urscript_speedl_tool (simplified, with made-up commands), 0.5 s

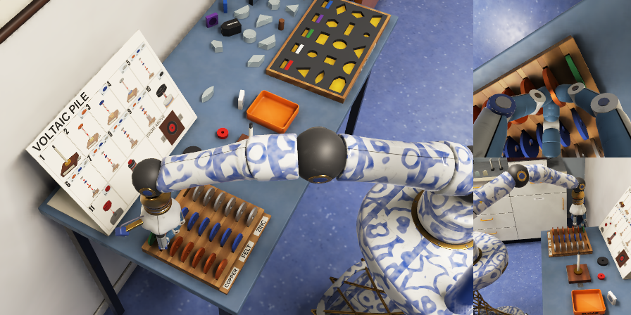R -168 1120 565, 0 100 1, -3 -1 100, 1, tips 0 -7 146, 10 6 147, -6 2 145. Base. Camera 1171, 0 82 57, 100 0 0

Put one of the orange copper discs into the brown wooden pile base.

speedl(in_tool([-0.010, 0.045, -0.130, -0.17, 0.36, -0.05]), a=5)
rq_move(250)
set_thumb([0.000, 0.000, 0.000])
set_index([0.001, 0.001, 0.003])
set_middle([0.001, -0.001, -0.003])
set_base([0.000, 0.000, 0.000])
